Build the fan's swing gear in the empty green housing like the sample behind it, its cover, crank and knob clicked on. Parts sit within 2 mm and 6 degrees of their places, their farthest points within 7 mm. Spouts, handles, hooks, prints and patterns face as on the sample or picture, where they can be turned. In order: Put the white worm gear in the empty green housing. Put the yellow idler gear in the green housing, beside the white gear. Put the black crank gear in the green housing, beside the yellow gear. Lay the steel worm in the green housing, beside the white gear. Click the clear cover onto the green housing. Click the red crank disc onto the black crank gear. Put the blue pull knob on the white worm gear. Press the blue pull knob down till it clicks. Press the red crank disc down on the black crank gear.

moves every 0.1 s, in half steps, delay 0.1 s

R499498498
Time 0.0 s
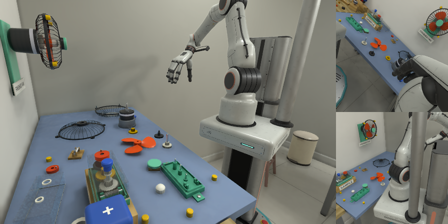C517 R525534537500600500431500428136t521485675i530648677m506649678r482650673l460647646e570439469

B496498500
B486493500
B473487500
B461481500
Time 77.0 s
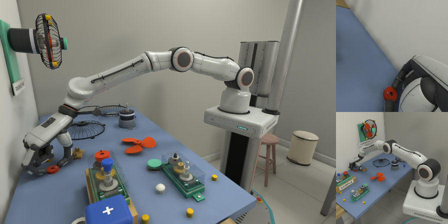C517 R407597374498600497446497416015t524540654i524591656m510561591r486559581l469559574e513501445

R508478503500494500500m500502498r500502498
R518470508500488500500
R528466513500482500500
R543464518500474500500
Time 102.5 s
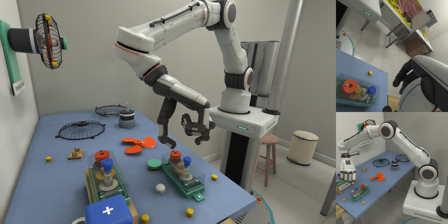C517 R516560359507598481598497519031t522529661i523602658m509562605r486557594l470555584e547461430

R487532554519476504500t502510492i500496500m500500499r500500498l500500499
R488532552517476504500t500501498i500499499m500500501r500500499l500500501
R490530551517478506500t500500503i501496498m499500500l500501500
R493528543516480507500t500506501i501491496m500500496r500500497l500501497
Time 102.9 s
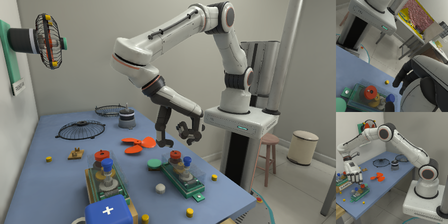C517 R513566370506600493594496534025t523534655i523600657m509562605r486557593l470555584e545464428

R495522532511484506500t501500499i500501500m500500501r500500501l501500500
R498518522508490503500t500498498m500500502l500499501
R498516516505494502500t500495499
R498508507
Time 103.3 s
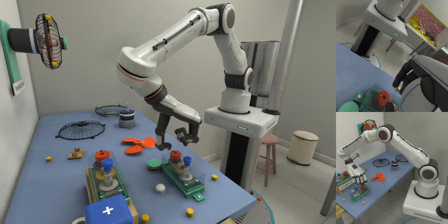C517 R511572377503600501590496544026t523534655i523600657m509562606r486557594l470555584e545466427

hold
hold
hold
R501514502
R503530501
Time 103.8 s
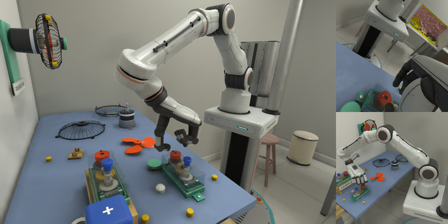C517 R511572377503600501590497544027t523533655i523600657m509562606r486557594l469555584e545466426

R503534503
R501526502t501506500i500497500
R501516502t501508500i500495500
R501506502i501495500
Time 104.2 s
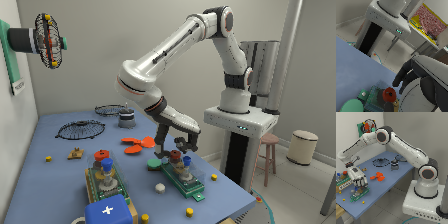C517 R512579377503600502590496544023t524536655i524598657m509562606r486557594l469555584e544468425

Rt500498500i501495500
R501498504500502500500i501495500
R501500502500512500500i501495500
R498500501500524500500i500495500
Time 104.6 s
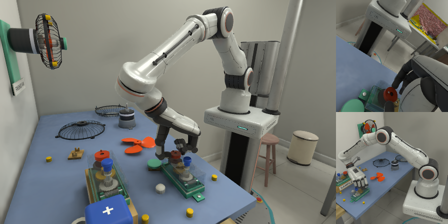C517 R512580377503600501590496543019t524536655i525592657m509562606r486557594l469555584e544469425

R499498503500532500500t500502499i500499499
R499498503500532500500t500505499i500498498m500500497r500500498l501501498
R498498501500518500500t500506499i500496498m500499495r500500496l501501496
Rr500500496
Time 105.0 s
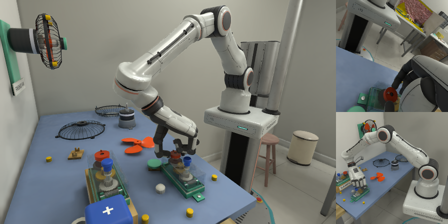C517 R511580377503600502597496522018t524537654i525591656m509562604r486557593l470556583e542467428

R501498502t501505499m500500495r500500496l501501496
Ri501495499m500500495r500500496l501501496
Rm500500496r500500496
R501498502498502501500m500500496r500501496l500501497
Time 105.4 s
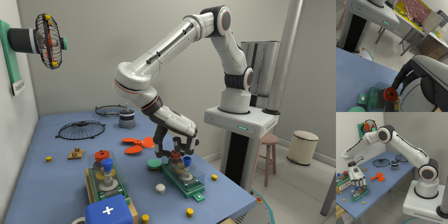C517 R511580377503600501597496522016t524538655i525591657m509561596r486557586l470557577e542467428

R501498502498506501500m501500496r500501496l500501497
R501498502500510500500m501500496r499501496l500501497
Rm500501496r499501496l500501497
Rt500504499i500497499m500501498r500501498l500501499
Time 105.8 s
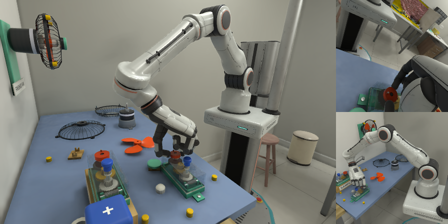C517 R511580377503600501599497517017t524538655i525591657m509562591r486558582l470558574e542466429

R501500502t500501500i500499500m500500501r500500501l500500501
Rt500499500i500501500m500499503r500499502
Rt500498500i500501500
Rt500498500i500502500m500500501
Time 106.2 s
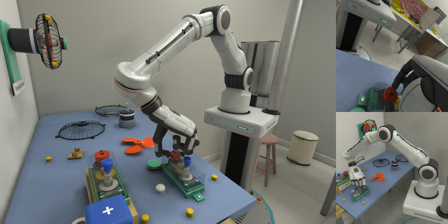C517 R511580377503600501598497517018t524537655i524592657m509561593r486558583l469558574e542466429

Rt500497500i500502500
Rt499495500i499507500m500500502r500500502l501499502
Ri499508499m500500507r500500506l500500504
Rt500498500m500500509l501498507
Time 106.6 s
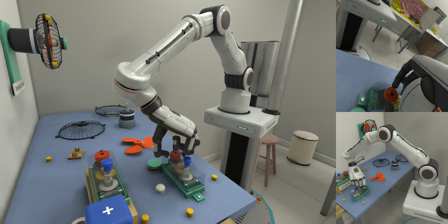C517 R511580377503600501598497517025t523533655i524597657m509561595r486557584l469558576e542466429

Rm500501508r500500506
Rt500501500r500500503l501498504
Rm499500503r500500503l500500503
Rr500500503l500500502
hold
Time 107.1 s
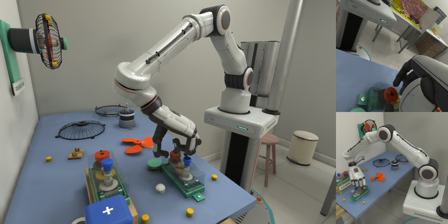C517 R511580377503600501598497517028t523532655i523601656m509562604r486557591l470556583e542466429

hold
R501482502
R501464502
R502444499
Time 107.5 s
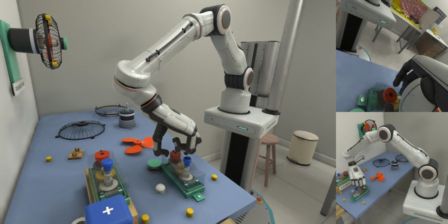C517 R511576377503600501599497517027t523532655i523601656m508561605r486557594l470556584e543465430

R500432496t500498502i499501503
R496428478t496493512i498507513
R492436462t498490518i499508520
R492452458t502488516i500508515
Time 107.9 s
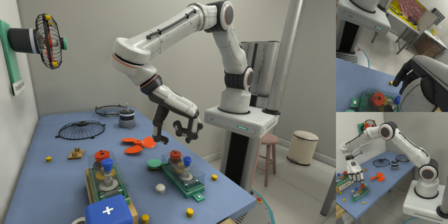C517 R511563373503600500598497517035t521527664i522607666m508561605r486557594l470556584e545462431

R493468466t502493508i500504506
R496484478499500498500t501497503i499506502
R498492488t500499501
Rt500497501i500503501
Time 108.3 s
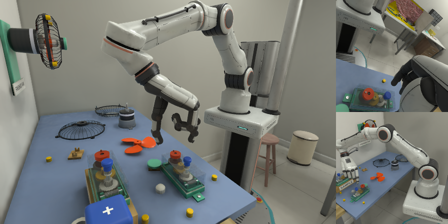C517 R509557366503600501598497517049t522518676i521616678m508561605r486557594l470556584e544465428

Rt499497500
hold
R501498502
hold
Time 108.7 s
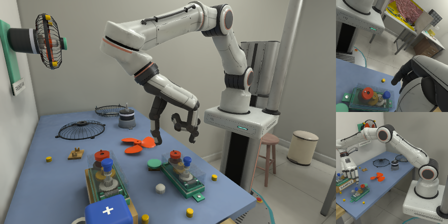C517 R509557366504600500598496517052t522515676i521617678m508561605r486557594l470556584e544466427

hold
hold
hold
hold
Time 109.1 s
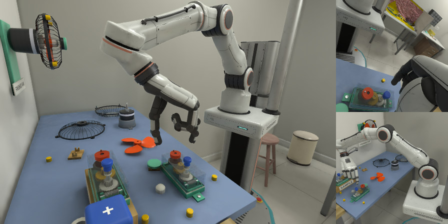C517 R509557366504600500598496517052t521515676i521617678m508561605r486557594l470556584e544466427

hold
hold
hold
hold
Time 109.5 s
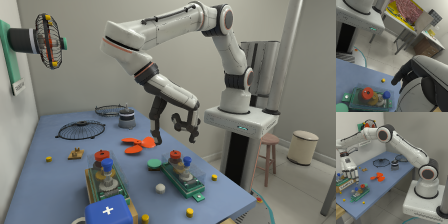C517 R509557366504600500598496517052t521515676i521617678m508561605r486557594l470556584e544466427

done
